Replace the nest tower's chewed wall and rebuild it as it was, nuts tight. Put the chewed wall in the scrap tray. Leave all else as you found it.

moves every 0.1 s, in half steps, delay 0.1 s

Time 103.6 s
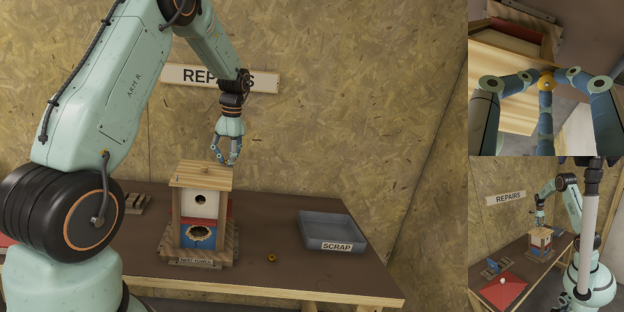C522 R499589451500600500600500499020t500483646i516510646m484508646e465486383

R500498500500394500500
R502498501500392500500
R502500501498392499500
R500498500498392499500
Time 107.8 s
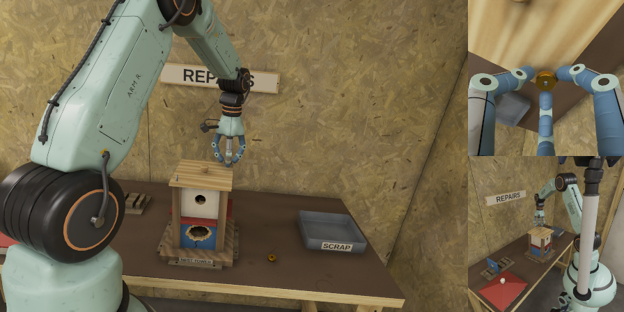C522 R499589451500600500519500598032t500476647i520511646m479512646e465486383

R502500501500604500500
R500500500502602501500
R500500500502604501500
R500500500500604500500
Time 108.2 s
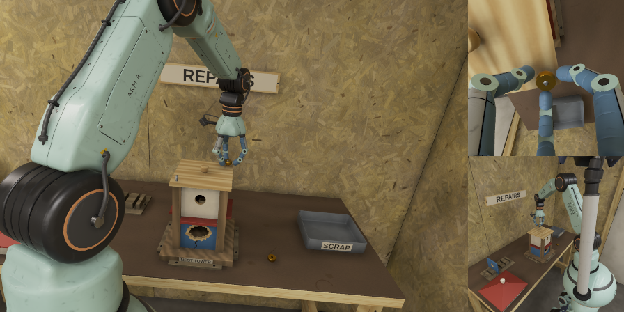C522 R500589451500600500583500556032t500476647i520511646m479512646e465486382

R500500500500604500500
R500500500500602500500
R500500500500602500500
R500500500501604498500
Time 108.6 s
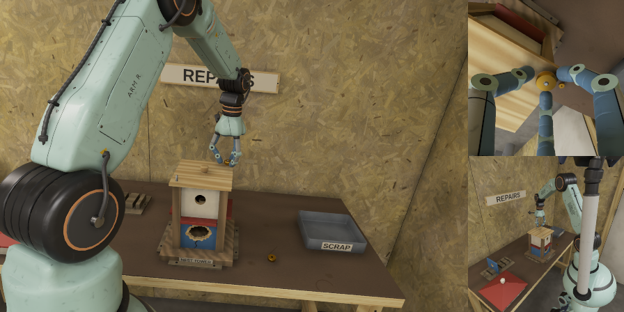C522 R500589451500600500596500471032t500476647i520511646m479512646e465486383

R500500500501604498500
R500500500502602501500
R500500500502602501500
R500500500500602500500
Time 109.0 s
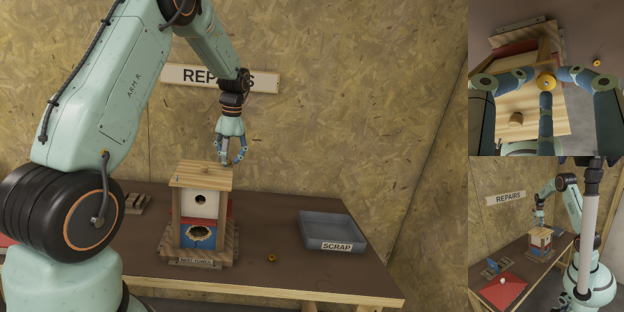C522 R500589451500600500547500412032t500476647i520511646m479512646e465485382

R498500499500580500500
R500500500500538500500
R500500500
hold
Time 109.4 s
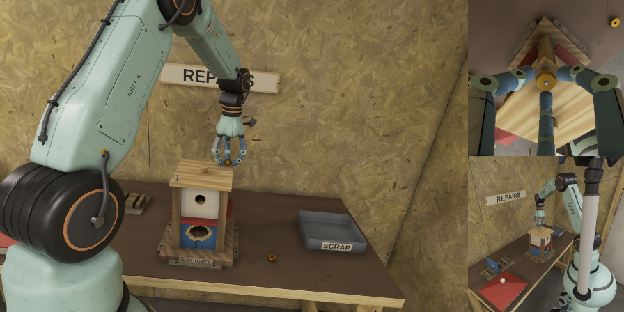C522 R500589451500600500512500401032t500476647i520511646m479512646e465486382

hold
R500500500500526500500t500506500i496498500m504498500
R500500500500552500500
R500500500500548500500t500506500m504498500
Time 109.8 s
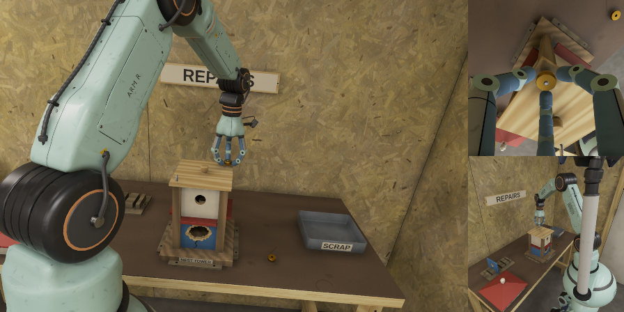C522 R500589451500600500493500400026t500480647i518510646m482511647e465486382

R500502500500526500500t500501500i496498500m504497500
R500502500500470500500i500501500m504497500
R500500500500418500500t500504499i497499499m503498499
R500500500500396500500t500510496i491494495m509496495
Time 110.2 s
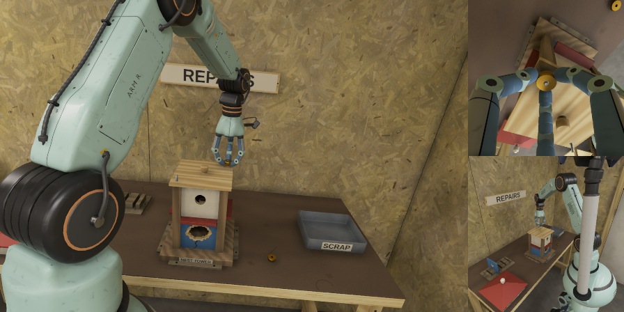C522 R499589451500600500511500401023t500481647i517511647m483508647e465486383

R500500500500392500500t500514494i485490492m515494492
R500500500500392500500t500514493i485489491m517493490
R500500500500392500500
R501498498498392499500m516493491
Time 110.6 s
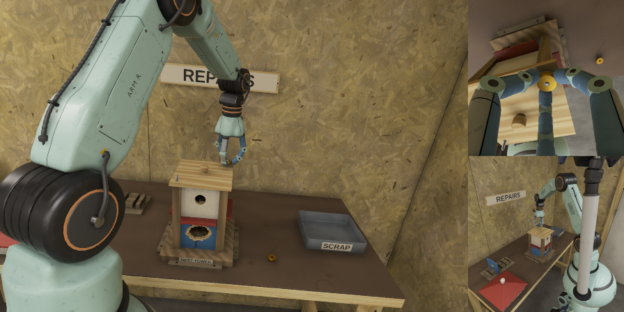C522 R499589451500600500586500449020t500483646i516510646m484508646e465486383

R502498501498390499500t500512494
R502498501500392500500
R500498500500392500500
R500498500500392500500
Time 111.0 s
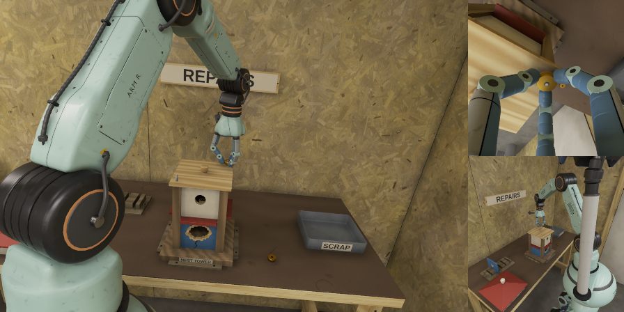C522 R499589451500600500598500519020t500483646i516510646m484508646e465486382

R502498501500392500500
R502498501500392500500i486489492m517494491
R499498502498394499500
R499498502498392499500
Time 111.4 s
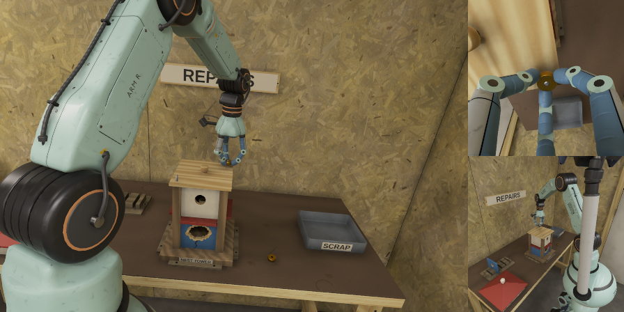C522 R500589451500600500553500585020t500483646i516509646m484509646e465486382

R499498502500392500500
R499498502500392500500
R499498502498394499500
R499498502498392499500
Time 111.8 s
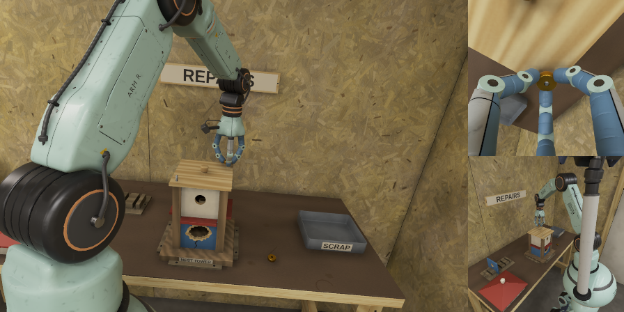C522 R500589451501600500474500597020t500483646i516509646m485509646e465486383

R497498501499392502500
R497498501499392502500
R497498501500392500500
R498498499500392500500
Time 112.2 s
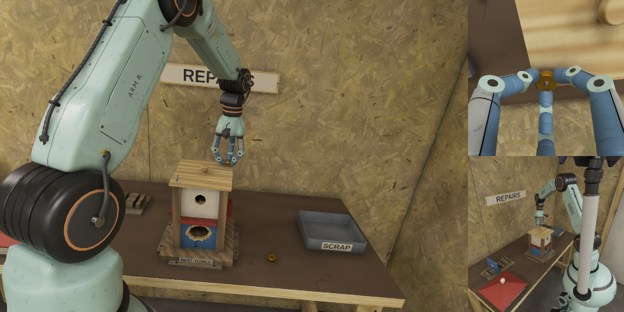C522 R500589451500600500412500547020t500483646i516509646m485509646e465486383

R498498499500392500500
R498498499500392500500
R498498499500390500500
R498498499500392500500
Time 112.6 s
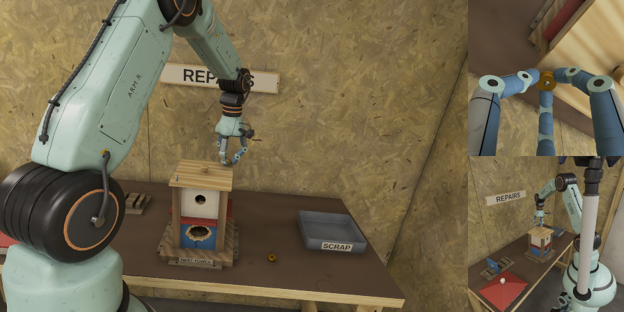C522 R500589451500600500406500467020t500483646i516509646m485509646e465486383

R498498499500398500500
R498498499500438500500
hold
hold
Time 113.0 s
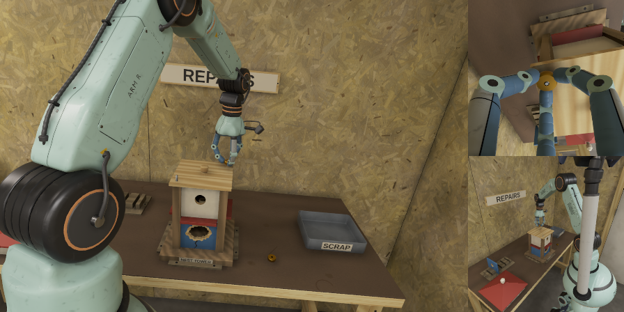C522 R500589451500600500432500427020t500483646i517509646m485509646e465486383

R499498497500500500500
hold
R499498497500498500500t500510496i489492494m512496494
R499498497500488500500t500503498i496497498m504499498
R501498498500488500500t500499500i501501500m499501500
